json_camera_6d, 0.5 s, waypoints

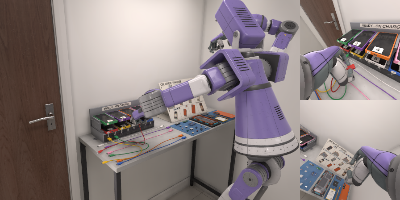R 431 -303 1458, -1 96 27, -63 -22 74, 11, tips 17 28 106, 17 66 108, 6 43 74, -10 40 66. L -63 143 1277, -3 81 59, 99 -4 9, 4, tips 18 -33 106, 18 -60 108, 7 -44 63, -10 -43 56. Base. Camera 1428, 1 -96 -27
{"right": {"position": [0.431, -0.303, 1.458], "rotation": [-0.774, 0.163, -0.612, -0.633, -0.216, 0.743], "gripper": 0.011, "thumb": [0.017, 0.028, 0.106], "index": [0.017, 0.066, 0.108], "middle": [0.006, 0.043, 0.074], "ring": [-0.010, 0.040, 0.066]}, "left": {"position": [-0.063, 0.143, 1.277], "rotation": [-0.098, -0.590, 0.802, 0.995, -0.036, 0.095], "gripper": 0.004, "thumb": [0.018, -0.033, 0.106], "index": [0.018, -0.060, 0.108], "middle": [0.007, -0.044, 0.063], "ring": [-0.010, -0.043, 0.056]}, "base": [0.000, 0.000, 0.000]}

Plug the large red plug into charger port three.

{"right": {"position": [0.431, -0.303, 1.458], "rotation": [-0.774, 0.163, -0.612, -0.633, -0.215, 0.743], "gripper": 0.012, "thumb": [0.017, 0.028, 0.106], "index": [0.017, 0.066, 0.108], "middle": [0.006, 0.043, 0.074], "ring": [-0.010, 0.040, 0.066]}, "left": {"position": [-0.118, 0.169, 1.269], "rotation": [-0.427, -0.562, 0.709, 0.891, -0.129, 0.434], "gripper": 0.000, "thumb": [0.017, -0.037, 0.104], "index": [0.019, -0.054, 0.106], "middle": [0.007, -0.044, 0.064], "ring": [-0.010, -0.042, 0.056]}, "base": [0.000, 0.000, 0.000]}
